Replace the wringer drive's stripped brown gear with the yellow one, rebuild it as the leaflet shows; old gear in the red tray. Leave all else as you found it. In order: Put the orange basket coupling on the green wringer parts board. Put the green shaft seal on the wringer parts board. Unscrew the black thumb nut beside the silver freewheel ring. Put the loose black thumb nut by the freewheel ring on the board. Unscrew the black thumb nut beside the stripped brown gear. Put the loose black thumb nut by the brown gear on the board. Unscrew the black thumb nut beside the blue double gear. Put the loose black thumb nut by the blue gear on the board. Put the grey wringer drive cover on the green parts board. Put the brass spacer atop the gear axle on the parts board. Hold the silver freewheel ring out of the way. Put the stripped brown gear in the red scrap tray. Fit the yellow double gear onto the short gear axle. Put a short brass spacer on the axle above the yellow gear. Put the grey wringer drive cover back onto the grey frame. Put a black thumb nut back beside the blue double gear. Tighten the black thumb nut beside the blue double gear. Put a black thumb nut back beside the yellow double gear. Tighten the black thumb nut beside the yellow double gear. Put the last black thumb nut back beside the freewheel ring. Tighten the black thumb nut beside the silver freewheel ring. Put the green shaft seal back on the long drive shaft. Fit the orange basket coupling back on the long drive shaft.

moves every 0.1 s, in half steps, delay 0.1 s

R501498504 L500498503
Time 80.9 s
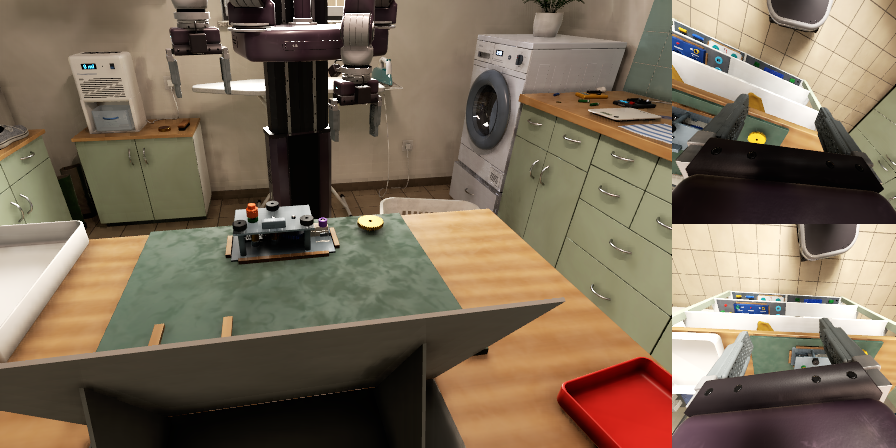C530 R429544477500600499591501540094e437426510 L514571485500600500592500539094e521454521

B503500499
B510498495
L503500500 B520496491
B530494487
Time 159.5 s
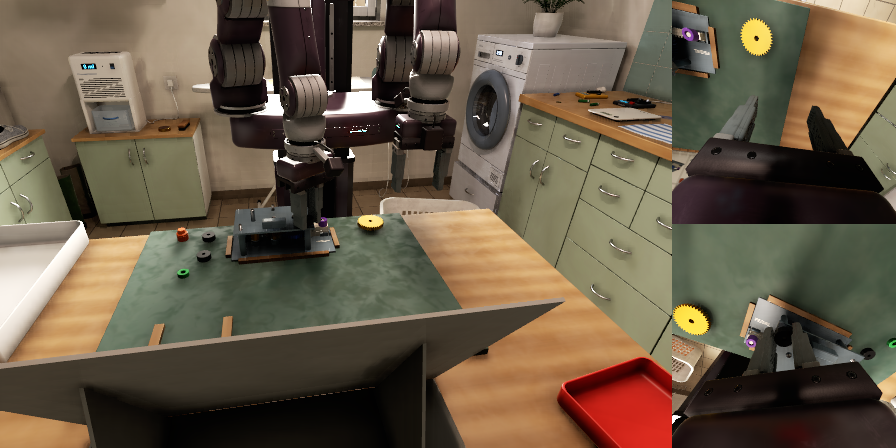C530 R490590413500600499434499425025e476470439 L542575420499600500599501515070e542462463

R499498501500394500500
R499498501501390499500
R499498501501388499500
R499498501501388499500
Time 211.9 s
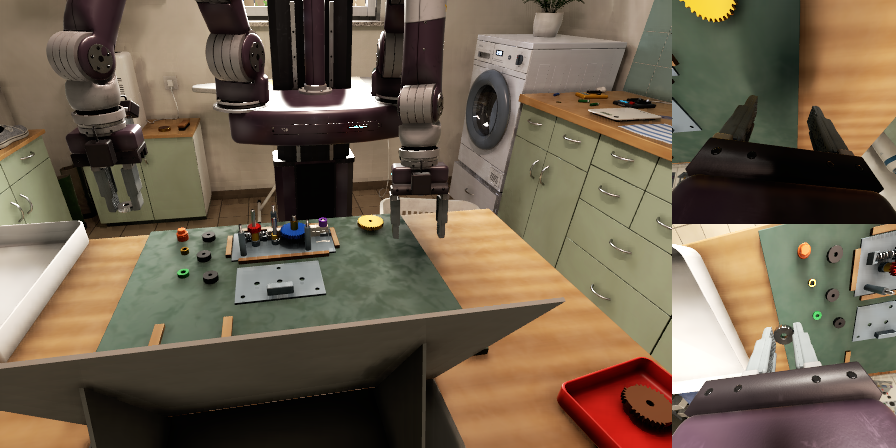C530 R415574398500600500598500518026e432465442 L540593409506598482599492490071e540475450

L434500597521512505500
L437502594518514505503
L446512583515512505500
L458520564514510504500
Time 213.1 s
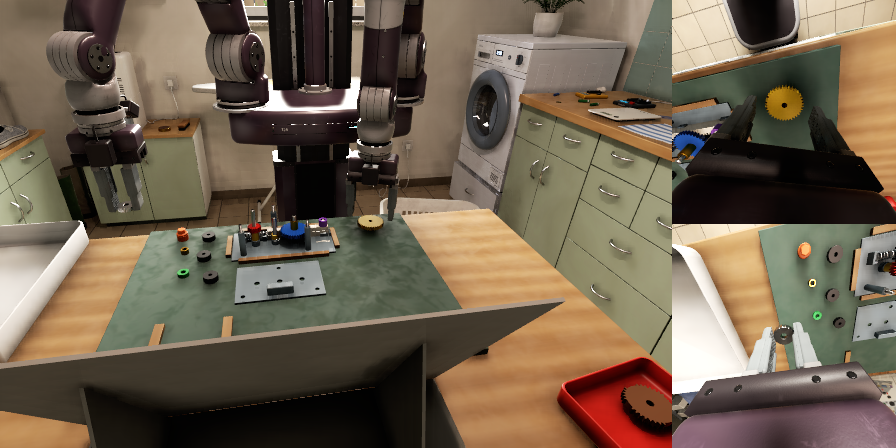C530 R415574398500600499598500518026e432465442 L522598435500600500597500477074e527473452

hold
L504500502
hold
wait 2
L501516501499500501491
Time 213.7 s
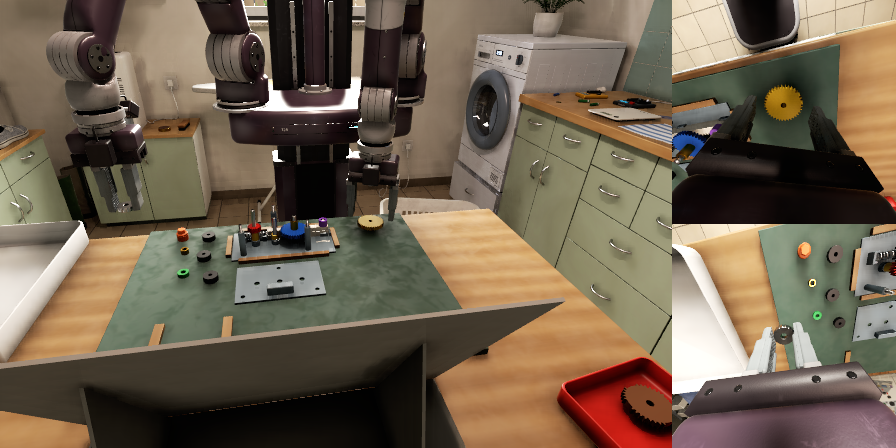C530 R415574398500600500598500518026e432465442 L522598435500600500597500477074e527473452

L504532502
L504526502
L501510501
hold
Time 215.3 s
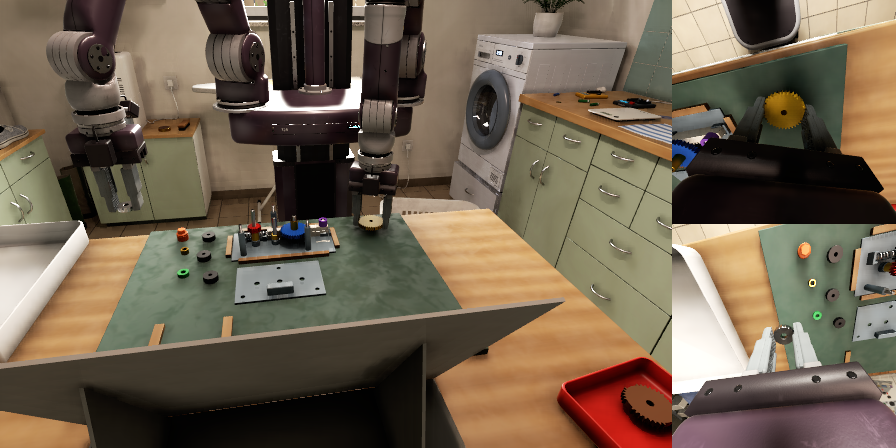C530 R415574398500600499598500518026e432465442 L522603435499600500597501477051e527478449

L485452498499516501500
L458438489500520500500
L433434479501524499500
L418434471500528500500
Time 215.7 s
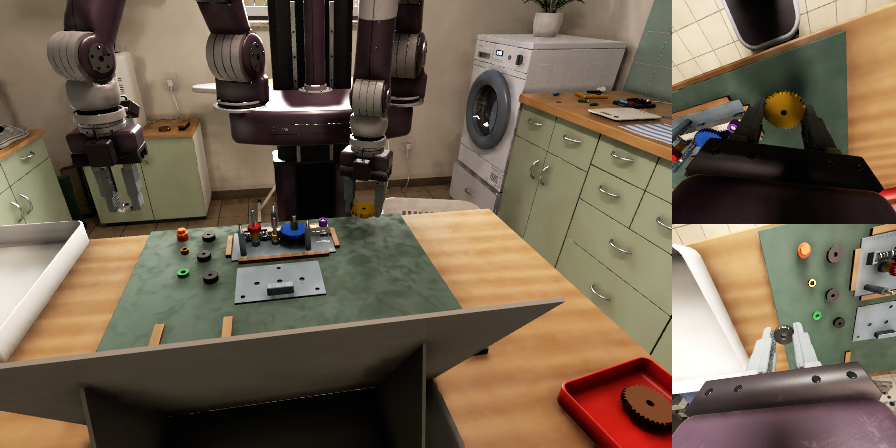C530 R415574398500600499598500518026e432465442 L516593433500600499594500465051e525471454

L411440469501528501500
L405456469501528501500
L401470467500526503500
L397482466500526503500
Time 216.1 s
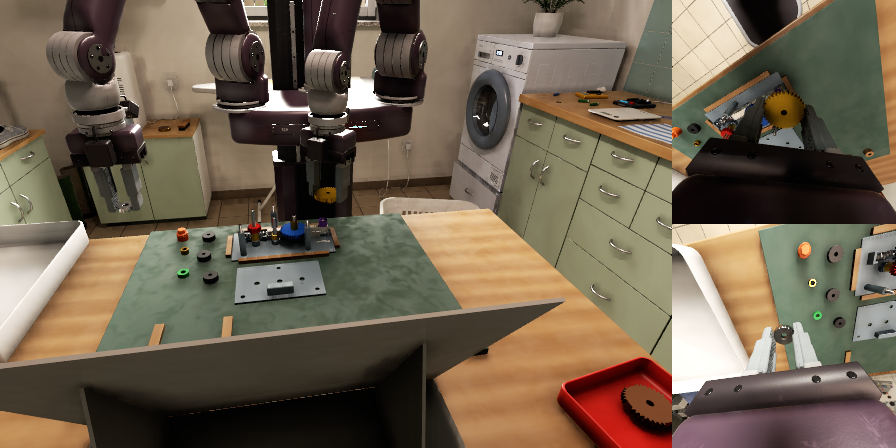C530 R415574398500600499598500518026e432465442 L494582425500600500584500445051e515467460

L398488467500526503500
L412500471499524501500
L433512479499518501500
L464516489500510503500
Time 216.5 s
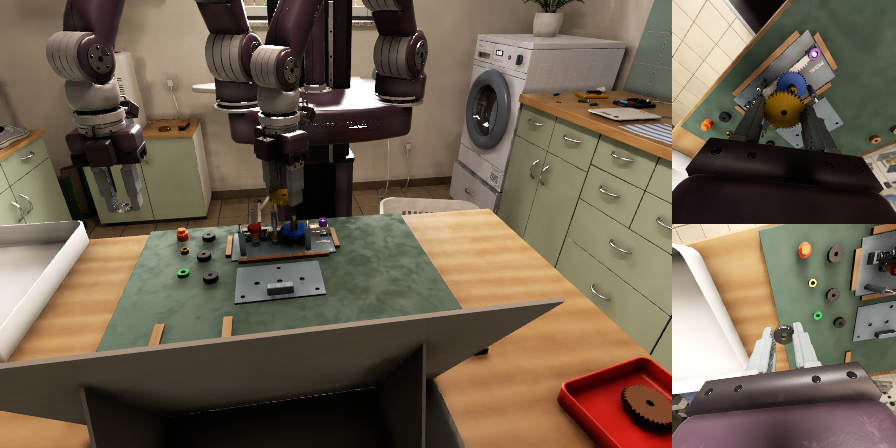C530 R415575398500600499598500518026e432465442 L475582419500600500573500432051e506474457

L487514498
L500510503
L503506503
hold
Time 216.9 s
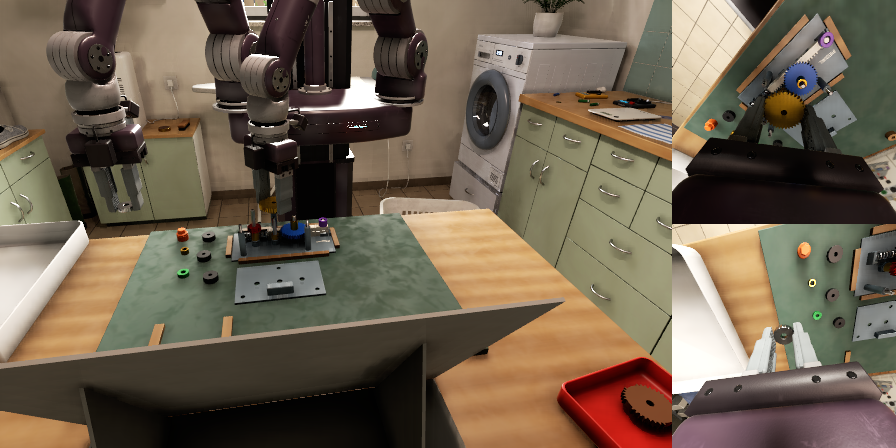C530 R415574398500600499598500518026e432465442 L473584418499600500572501431051e504476456

L501500501
hold
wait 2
L500506503499500499500
L497512503
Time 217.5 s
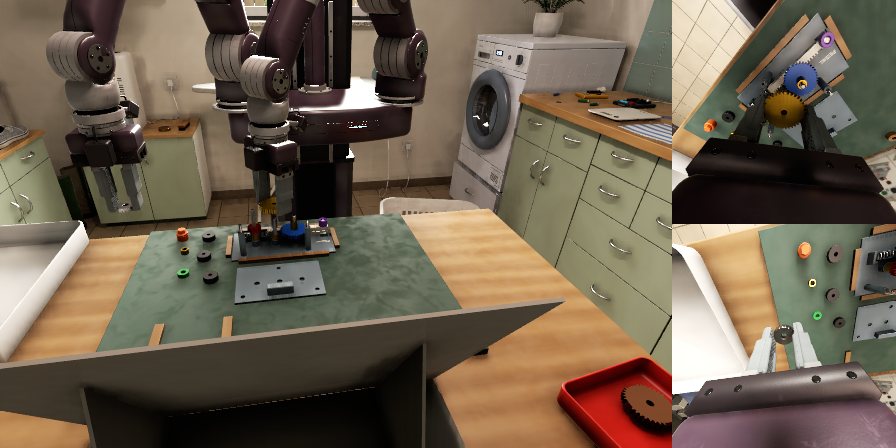C530 R415574398500600500598500518026e432465442 L473585418499600500572501431051e504476455

L499512501
L501510501
L503512503
L503512503
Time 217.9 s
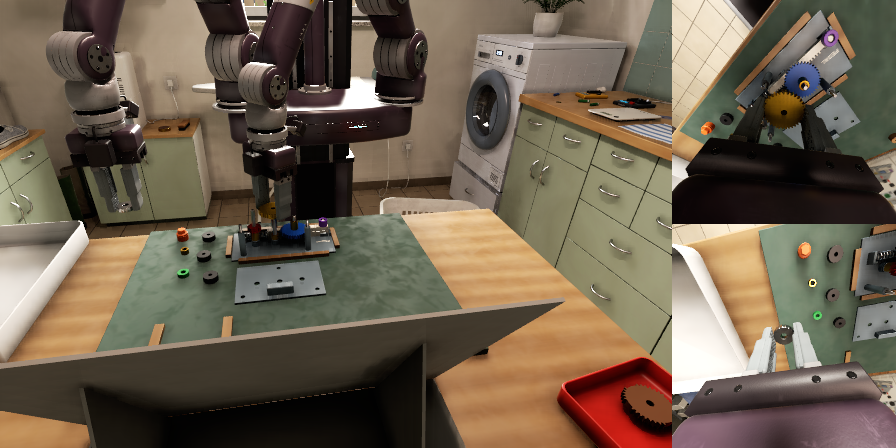C530 R415575398500600499598500518026e432465442 L473587418500600499572500431051e503478455

L503508503
hold
hold
hold
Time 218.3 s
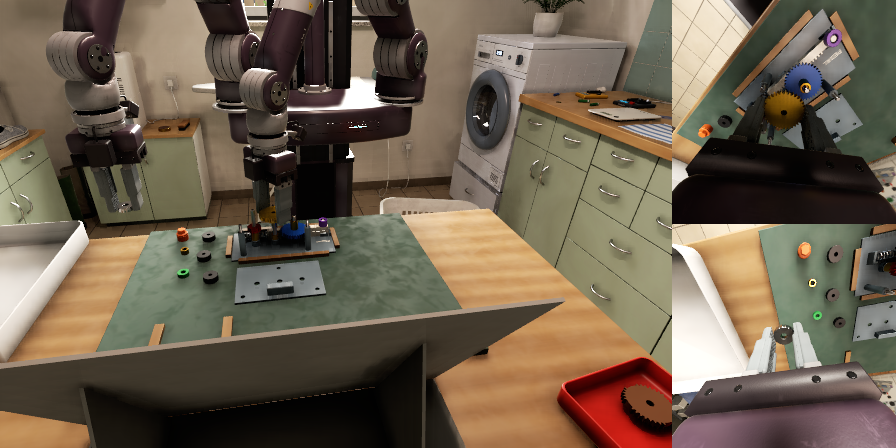C530 R415574398500600500598500518026e432465442 L473589418499600499572500431051e502479454

L503512503
L503528503
L503534503
L503532503
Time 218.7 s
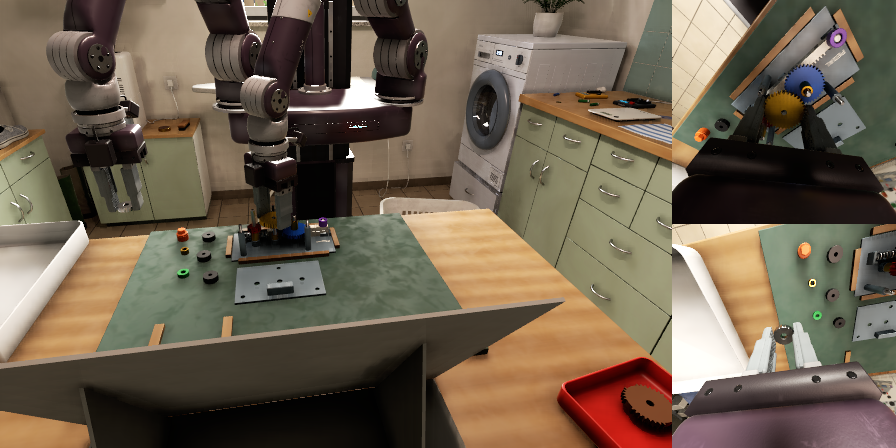C530 R415574398500600499598500518026e432465442 L473593418499600499572500431051e502481453

L503520503
hold
hold
L503500503501500499513
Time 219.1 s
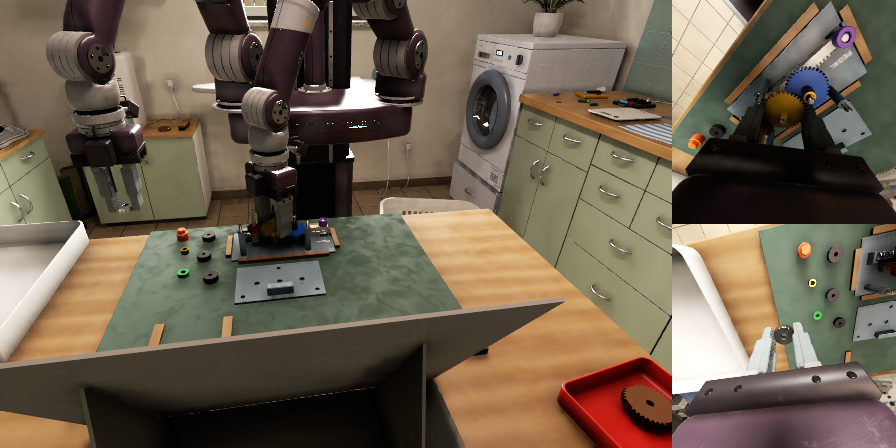C530 R415574398500600499598500518026e432465442 L473597418499600499572500431051e501484452

hold
hold
hold
L501494501
L501478501
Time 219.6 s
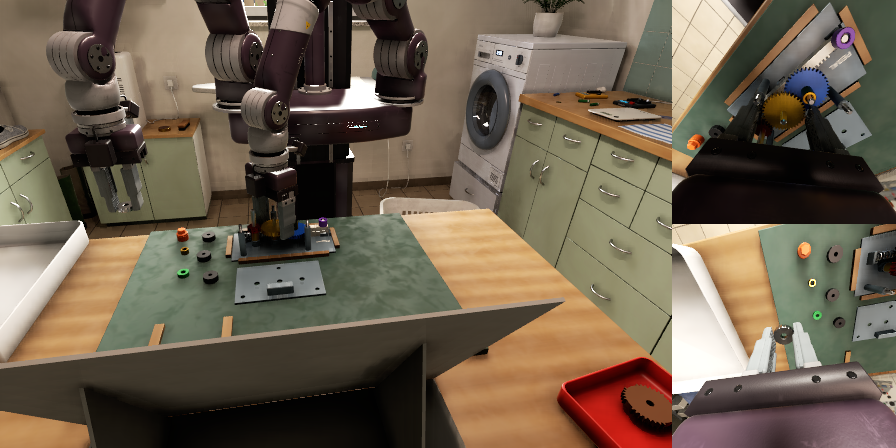C530 R415574398500600500598500518026e432465442 L473597418500600500572500431064e500484451

R507498505 L501460501
R535500515 L501448501
R566500529 L505446503500498500500
R590500538 L525452504500492500500
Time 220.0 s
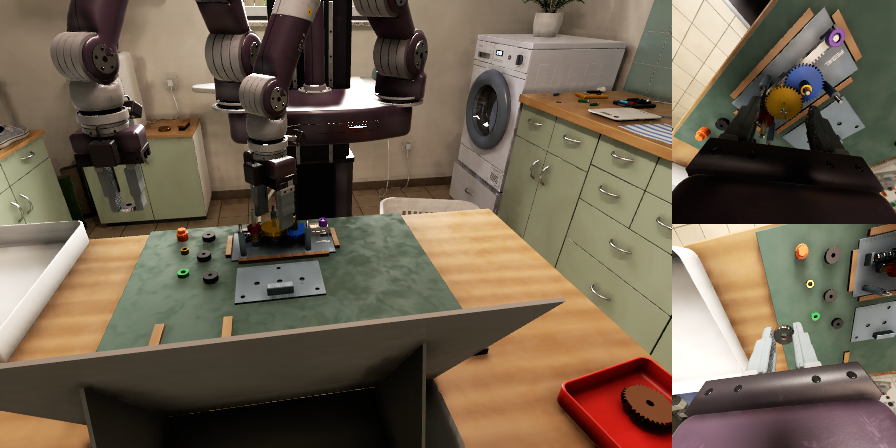C530 R418575399500600500598500518026e433465442 L473590418500600500572500431064e502479454

R601502541500500500500 L549462504500482500500
R605504543 L576474504500472500500
R605504543 L595484504500464500500
R605504543 L603486504500460500500
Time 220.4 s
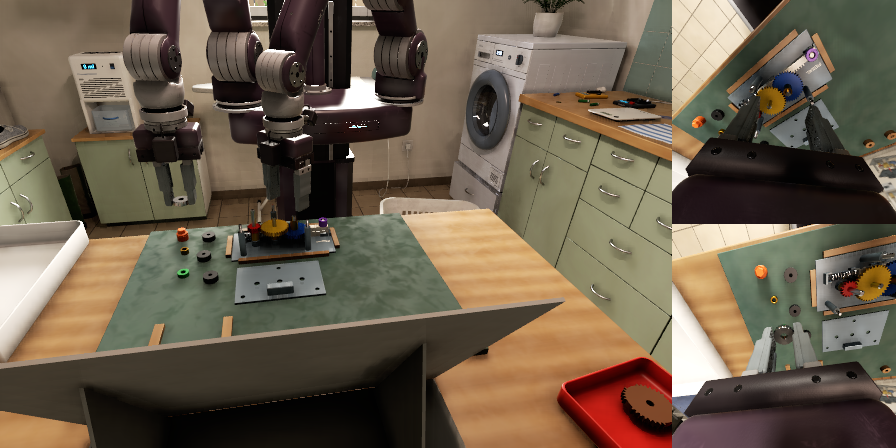C530 R441576408499600499598501518026e447461448 L485581419499600500582500443064e513470457

R601506544 L604486506501460499500
R587514538501498499500 L603486504500460497500
R568522528 L604488506500460497500
R537522518 L603488504500462497500
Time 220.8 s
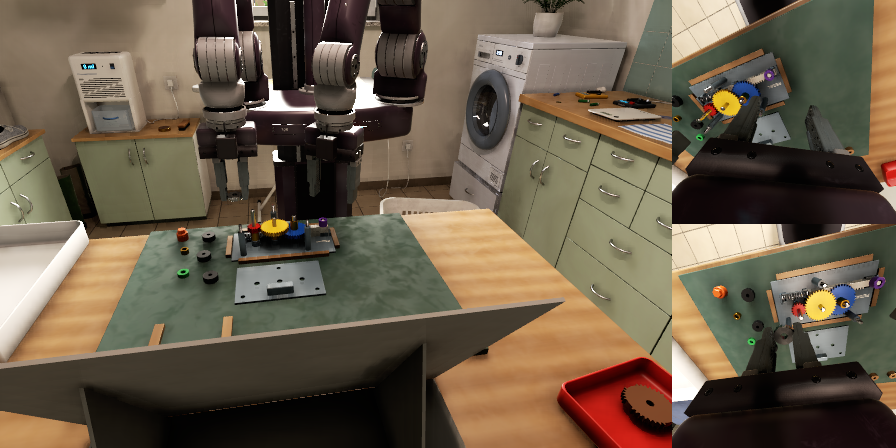C530 R459578415499600499598501518026e454460450 L505579419499600500594501467064e522466458

R514516506 L603488504501460499500
R501510501 L603488504501460499500
R500504503 L602486506500462497500
L590488505500466497500
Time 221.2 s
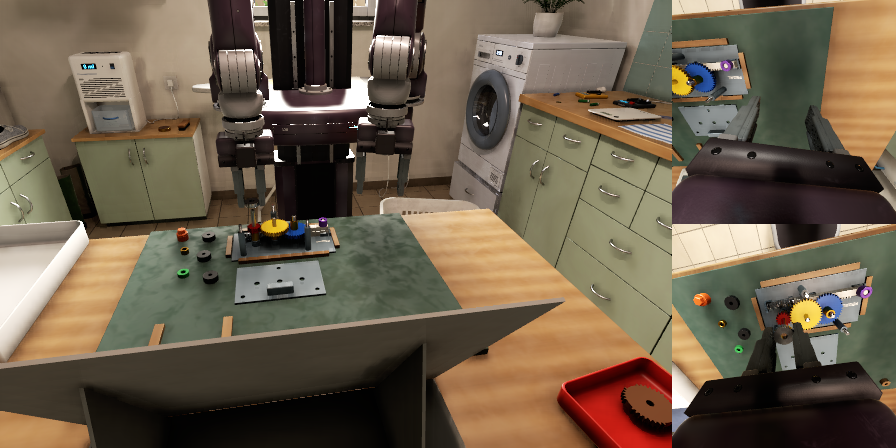C530 R464582417500600500598500519026e457463448 L527576419499600500600501495064e534462460

R500500503 L573492504500472497500
L542496502500482497500
L514498501
L503498500
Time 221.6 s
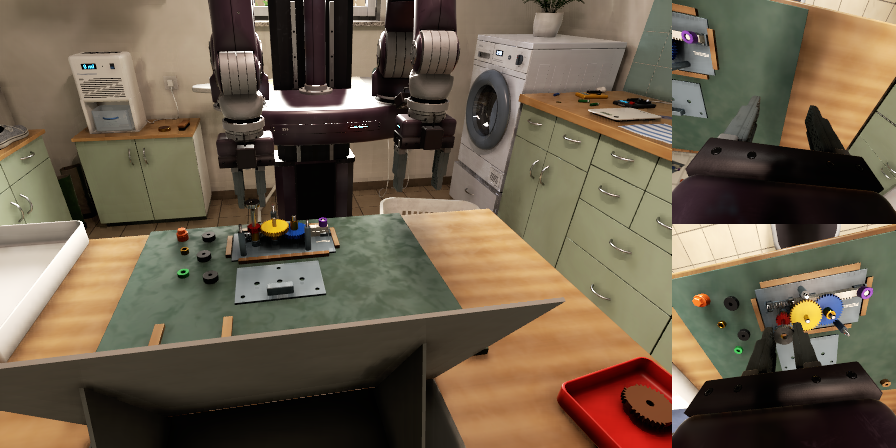C530 R464582417500600500598500519026e457463447 L542575420499600500599501516064e542461461

hold
L500498503
hold
hold
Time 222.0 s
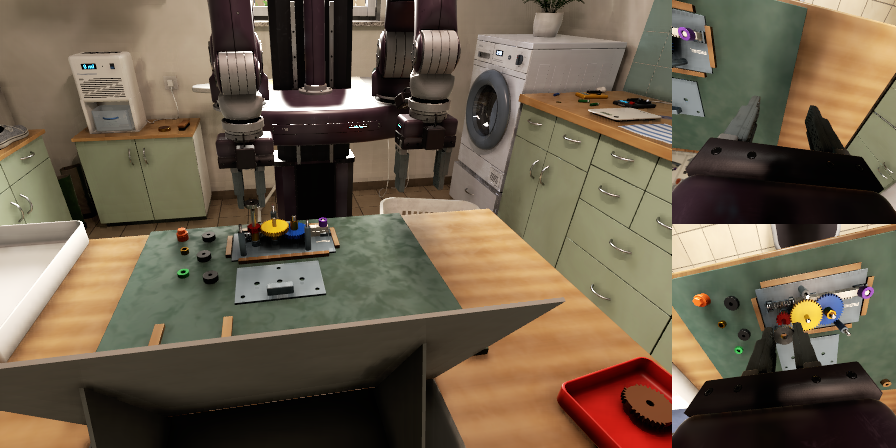C530 R464583417500600500598500519026e457463447 L543575420500600500599500516064e542461461

hold
L499498501
R497500503
L499498501
hold
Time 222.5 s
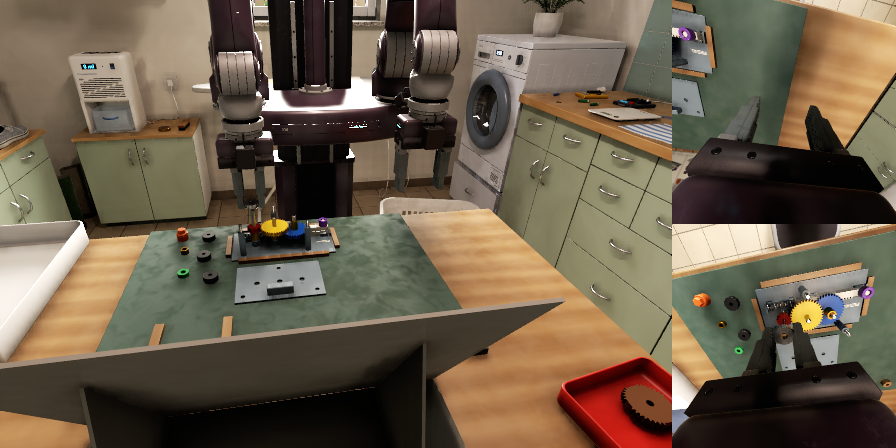C530 R463583417500600500598500519026e457463447 L542575420500600500599500516064e542461461

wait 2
R500502500
R500506500
R500508500
R501508501
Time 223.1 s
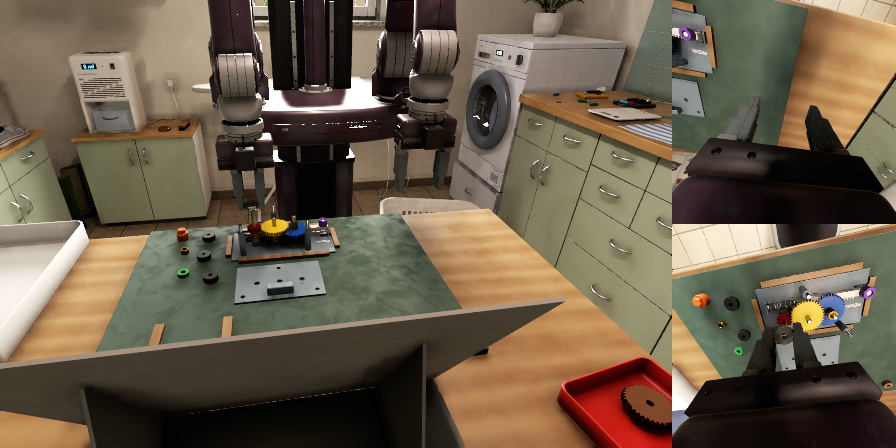C530 R463584417500600500598500519026e457464447 L542574420500600500599500516064e542461461

R500510503
R500512503499500499500
hold
hold
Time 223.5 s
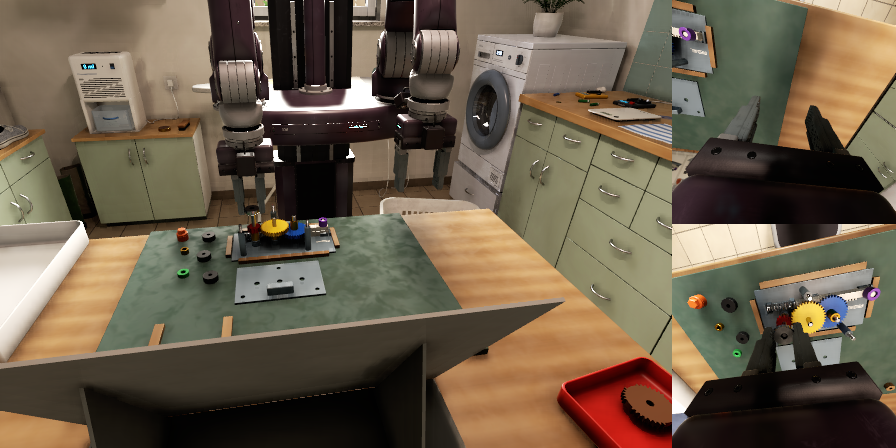C530 R463586417500600499598500519026e458465445 L542574420500600500599500516064e542461461

hold
R499512501
R499528501
R500532500
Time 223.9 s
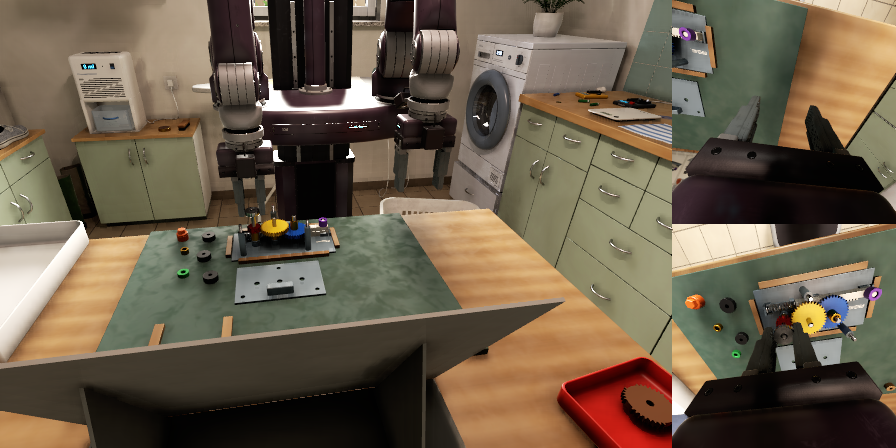C530 R463588417500600499598500519026e458468442 L542574420500600500599500516064e542461461

R501528501
R500516503
R500504503
hold
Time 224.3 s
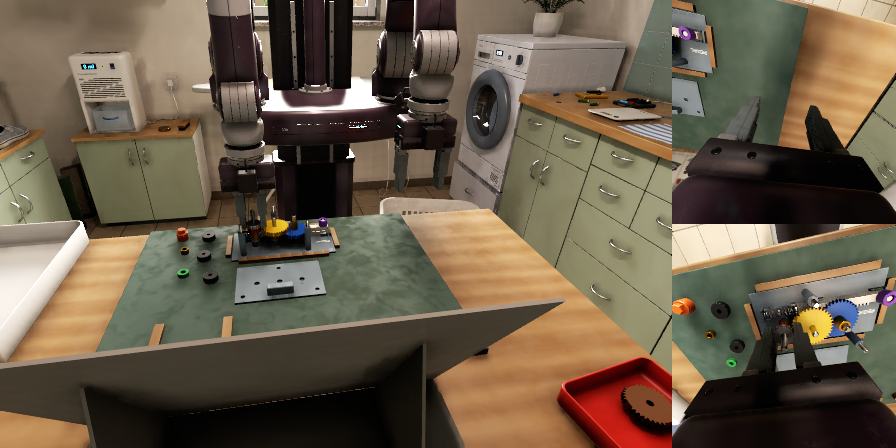C530 R464593416500600500598500519026e459470439 L542575420500600500599500516064e542461461

hold
R500500503500500500510
hold
hold
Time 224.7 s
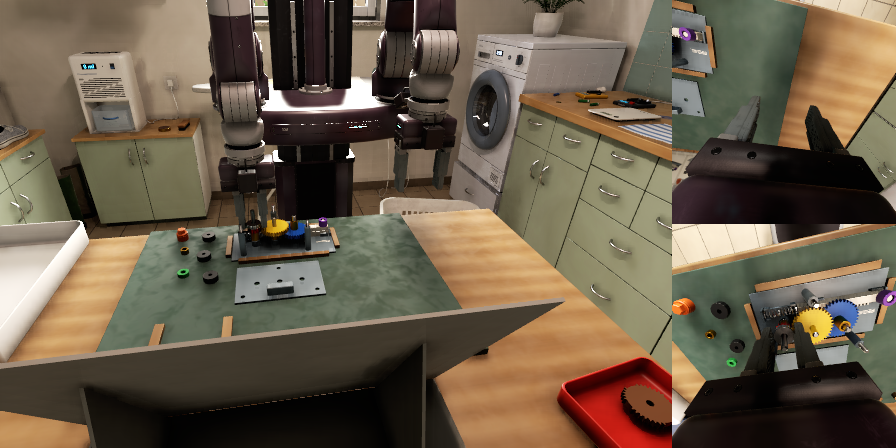C530 R463594417500600499598500519036e459470439 L542575420500600500599500516064e542461461

hold
R499496501
R499478501
R501460501
R500448503
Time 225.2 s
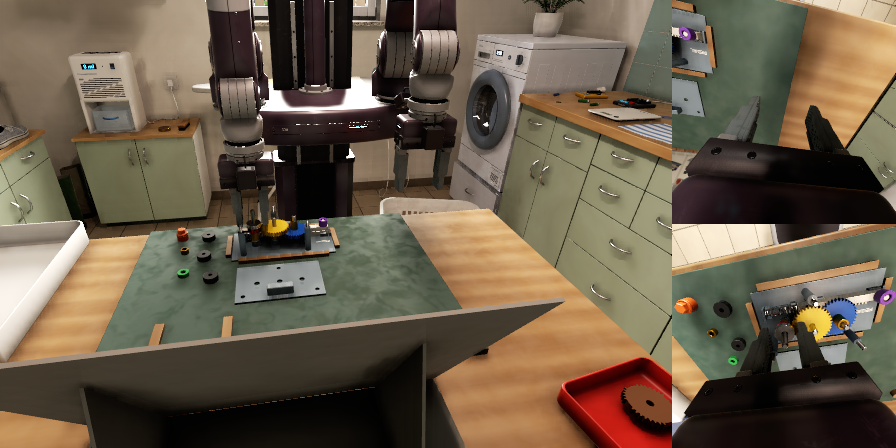C530 R463591416500600499598500519036e458469441 L542575420500600500599500516064e542461461

R494448503
R469466495
R440490490501500501497
R417510485
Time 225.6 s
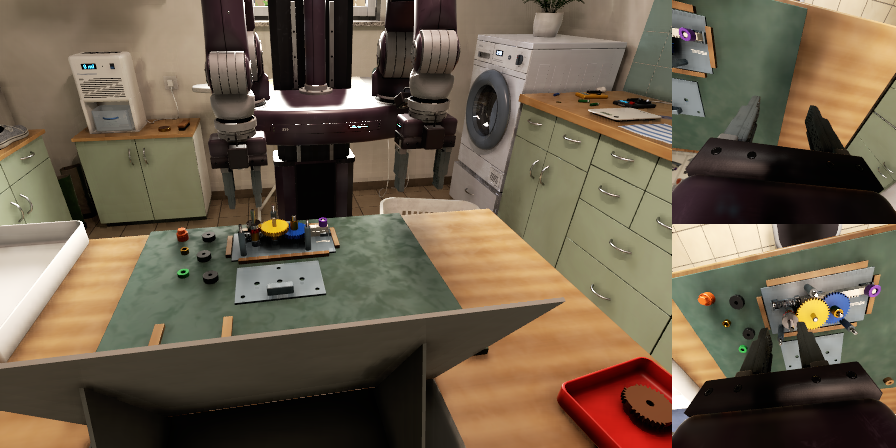C530 R459582416501600499598500519036e455463447 L542574420500600500599500516064e542461461

R405524483500502500500
R403536485
R407544486
R426548489
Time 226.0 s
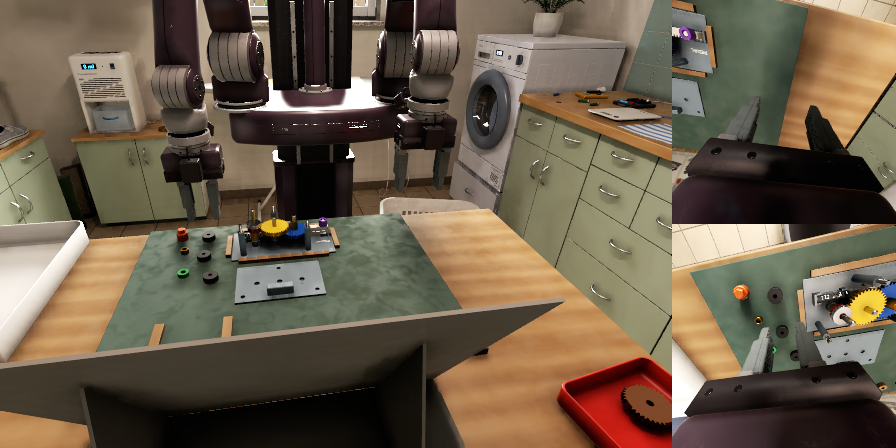C530 R437590412502600500598498518033e441469440 L542574420500600500599500516064e542461461

R445546493
R470534497
R489520499
R499510501
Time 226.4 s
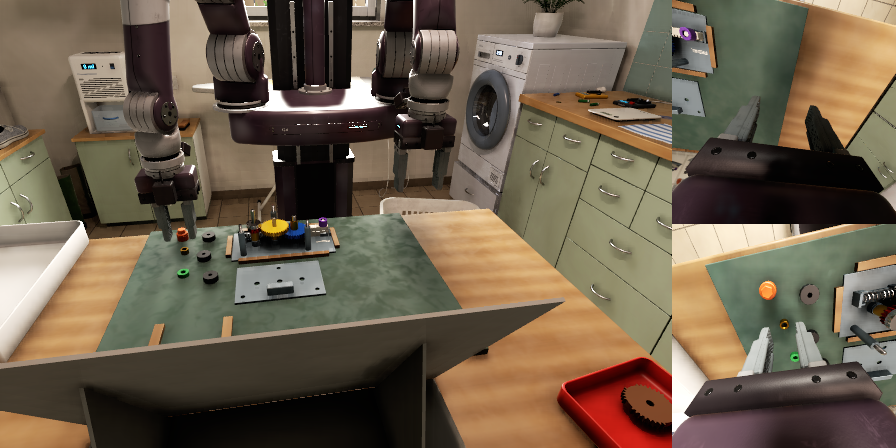C530 R429597410501600500598499518033e436474435 L542574420500600500599500516064e542461461

hold
R501502501
hold
hold
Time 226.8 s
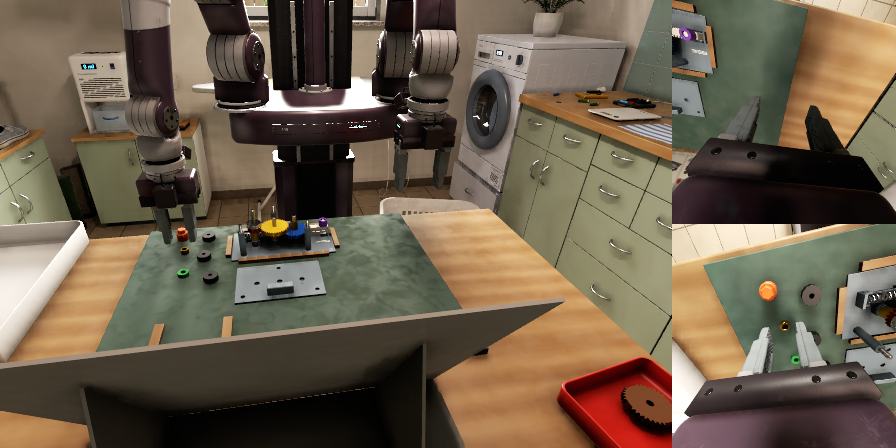C530 R429598410501600499598500518033e435475434 L542574420500600500599500516064e542461461

hold
R503510503499500501491
R503522503499500501490
R503528503
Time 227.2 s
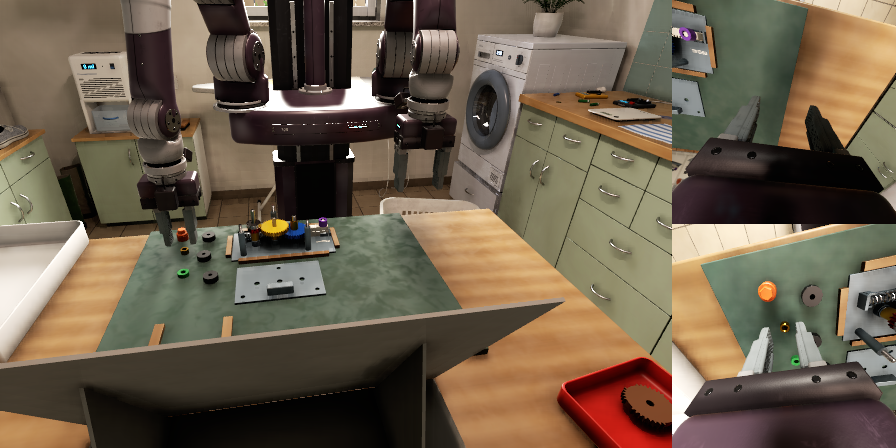C530 R430600410500600499598500518023e435476434 L542574420500600500599500516064e542461461

R501526501
R501516501
R500508503
hold
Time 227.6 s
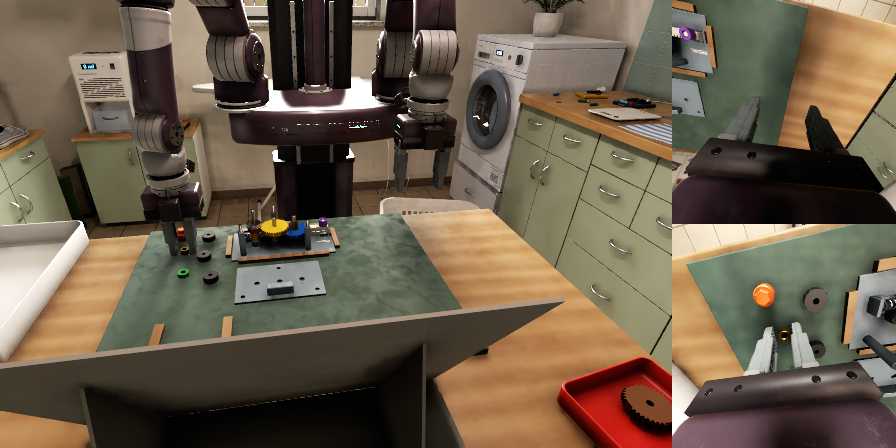C530 R430605410500600499598500518023e435481431 L542574420500600500599500516064e542461461

hold
hold
R501498501501500501476
hold
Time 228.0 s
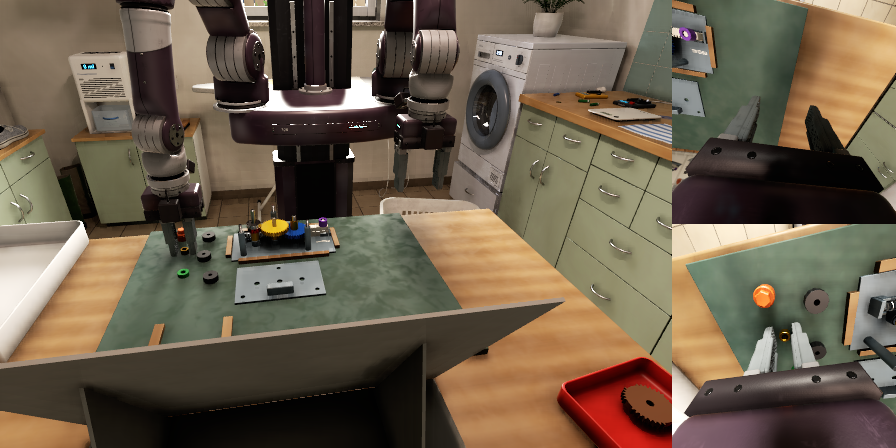C530 R430605410500600499598501518014e435481430 L542574420500600500599500516064e542461461

R501498501500500500500
hold
hold
hold
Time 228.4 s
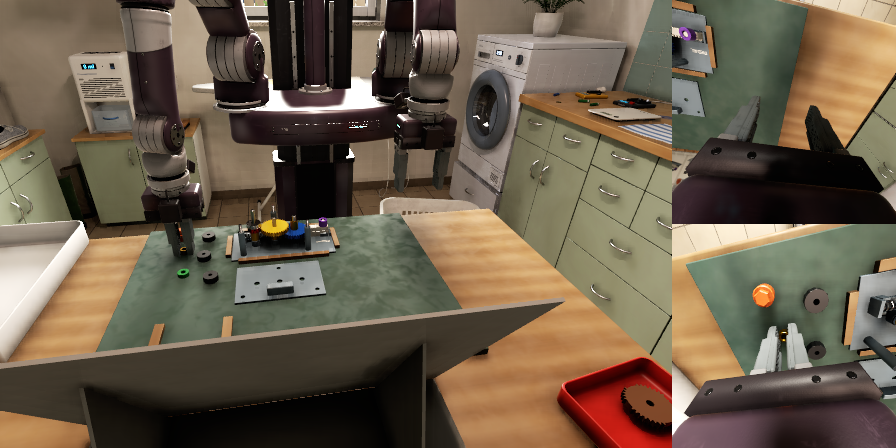C530 R430605410500600499598500518013e435481430 L542574420500600500599500516064e542461461

R505478503
R515456505
R538442509
R561438515
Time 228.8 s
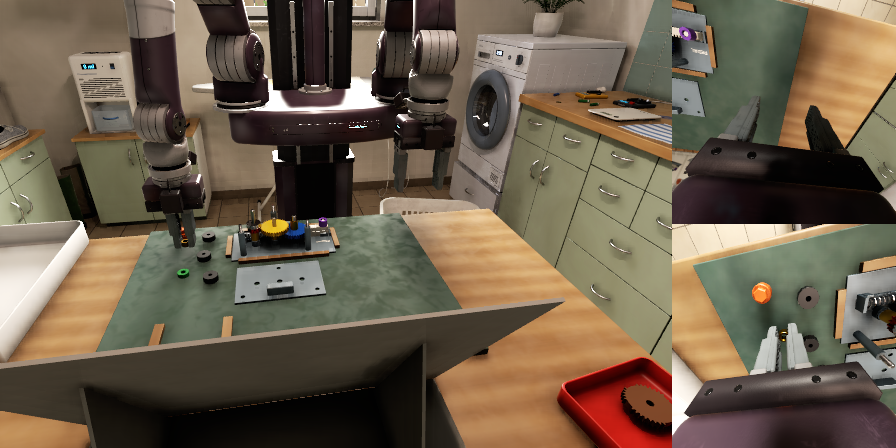C530 R432599411499600499598501518013e437477433 L542574420500600500599500516064e542461461

R573436515
R577438517
R583448517
R588462518
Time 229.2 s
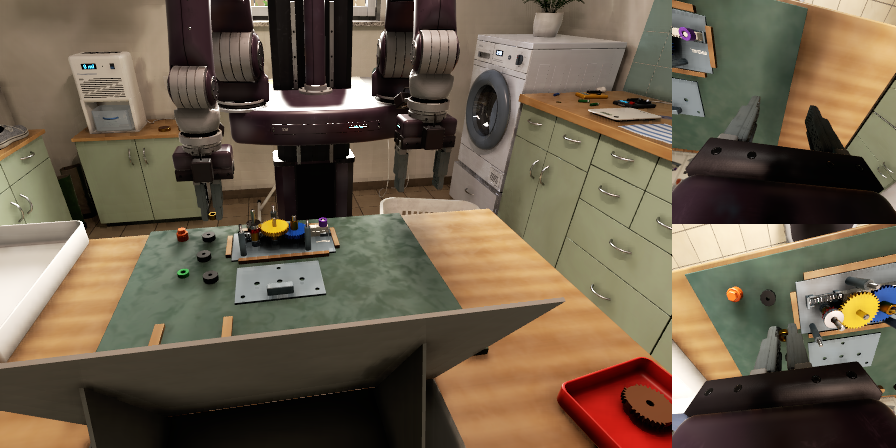C530 R450585414499600499598502518013e450464445 L542574420500600500599500516064e542461461

R595478520
R595492520
R580506517
R559516515
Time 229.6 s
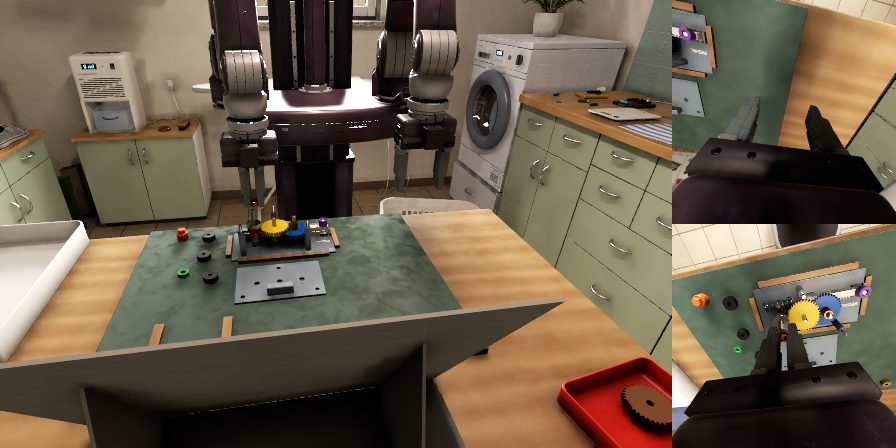C530 R467582417499600499598502518013e458463448 L542575420500600500599500516064e542461461

R532520509
R511516503
R501510501
R499506501
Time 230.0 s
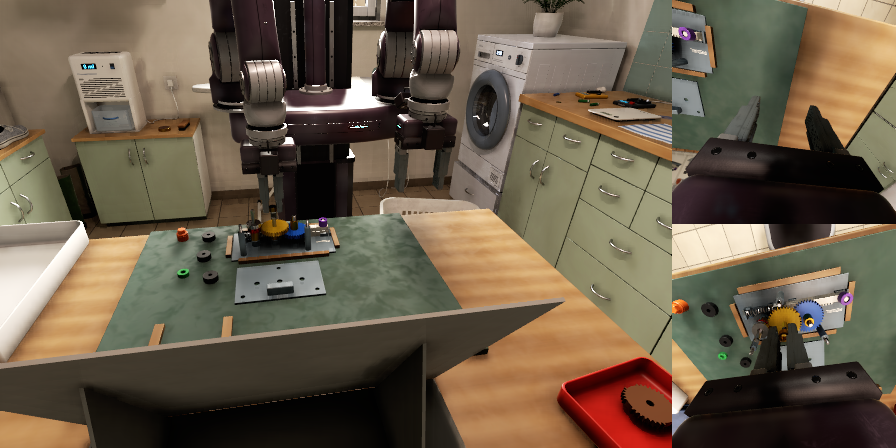C530 R473586419500600499598500518013e463466446 L542575420500600500599500516064e542461461

hold
R500500503
hold
R501500501
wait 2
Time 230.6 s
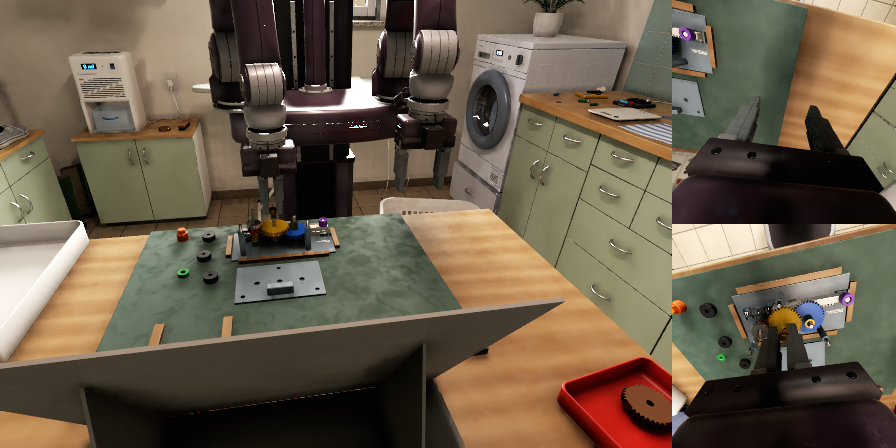C530 R473587418500600499598500518013e464466445 L542574420500600500599500516064e542461461

hold
R499504501
R500508500
R500510500
R501510501
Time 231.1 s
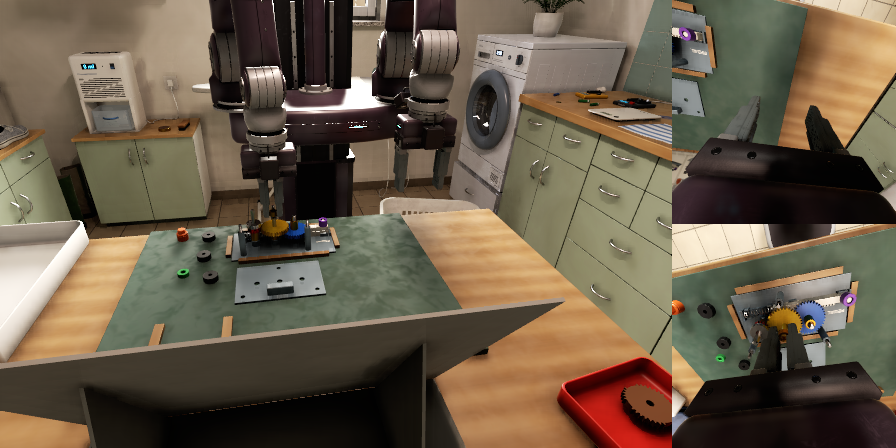C530 R473588418500600499598500518013e464467445 L542574420500600500599500516064e542461461

R501512501
R501512501
R499506501
R499502501
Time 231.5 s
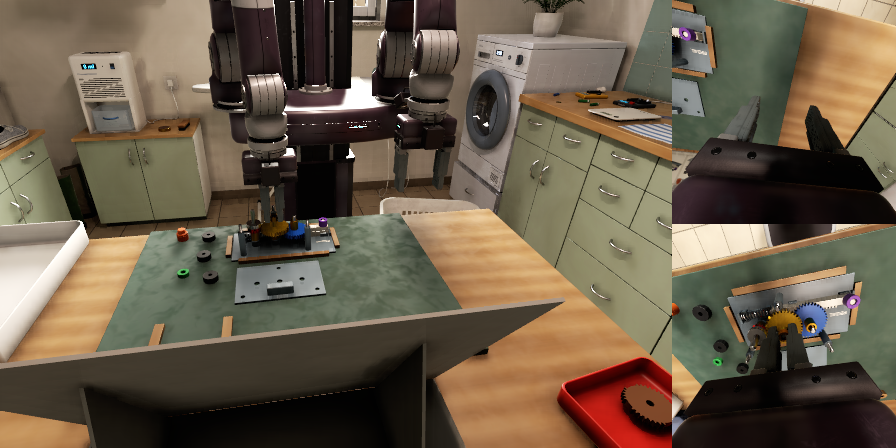C530 R473591418500600499598500518013e465469443 L542574420500600500599500516064e542461461

hold
hold
R500510503
R500520503
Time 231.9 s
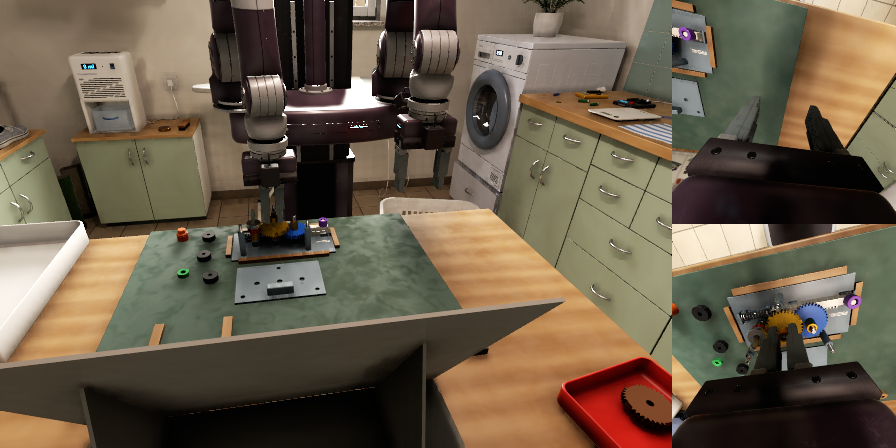C530 R473592418500600499598500518013e465469442 L542574420500600500599500516064e542461461

R500516500
hold
hold
R499502501500500500510
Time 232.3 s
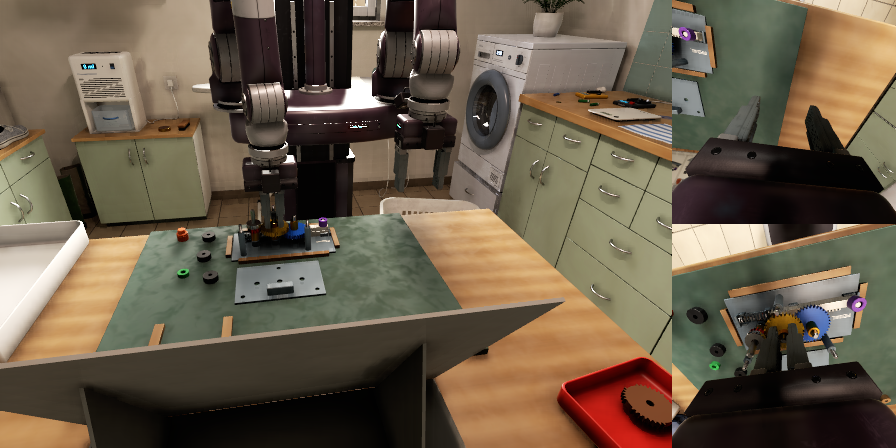C530 R473594418500600499598500518013e465471440 L542574420500600500599500516064e542461461

hold
hold
hold
R500494503
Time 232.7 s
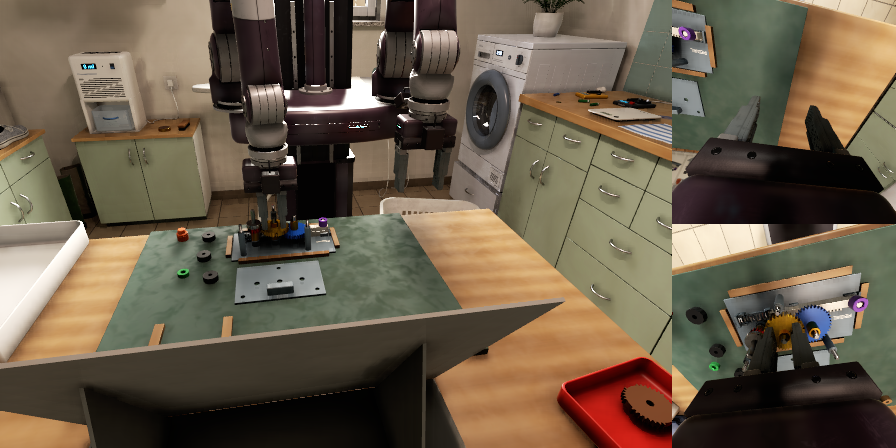C530 R473595418500600500598500518023e465472440 L542575420500600500599500516064e542461461

R500478503
R501460499500498500500
R504454486500484500500
R506460471500464500504
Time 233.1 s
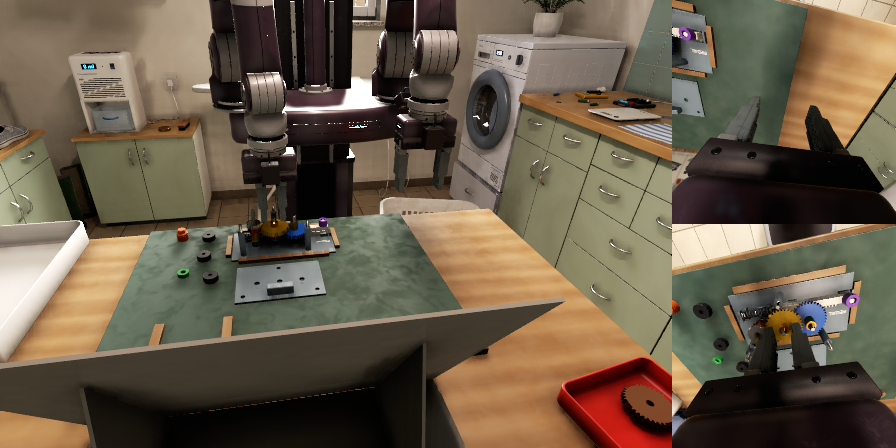C530 R473589418500600499598500520023e464468443 L542574420500600500599500516064e542461461

R510476443500434500500
R516494419500408500503
R518506409500396500500
R518514409500394500503
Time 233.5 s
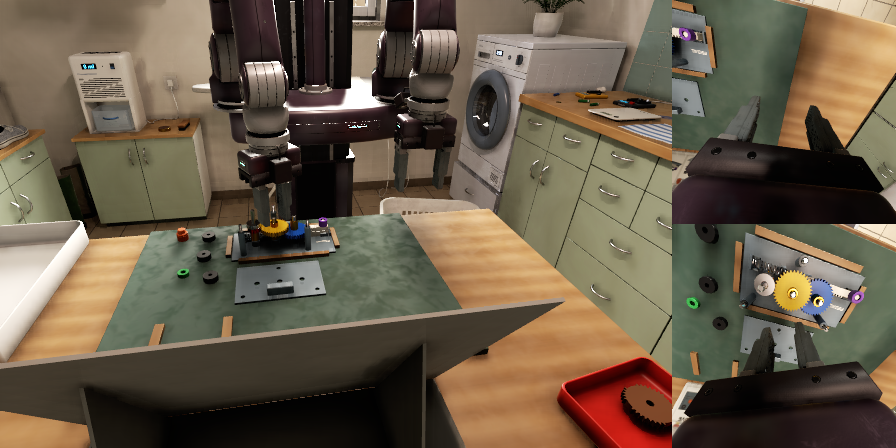C530 R476585404500600500573500568030e464468441 L542574420500600500599500516064e542461461

R518524412499394499500
R516532416497396500500
R512538430497412500500
R509542447497434500500
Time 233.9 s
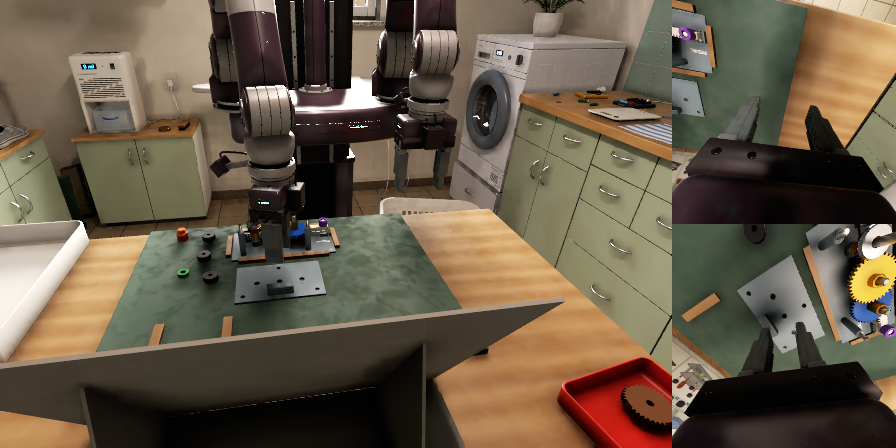C530 R480591385500600500505500600033e467479429 L542574420500600500599500516064e542461461

R506532471497462500500
R502520490
R501508501
R498504504
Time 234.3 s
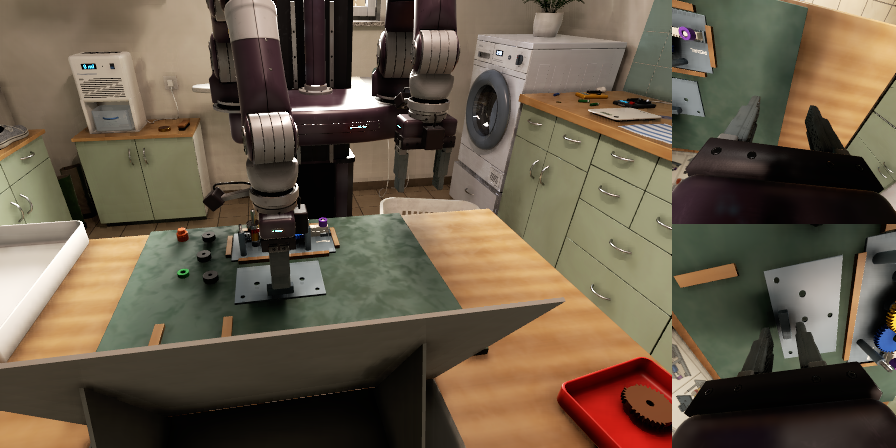C530 R481597379499600500481500598033e468487423 L542575420500600500599500516064e542461461

hold
hold
hold
R497512503499500499493
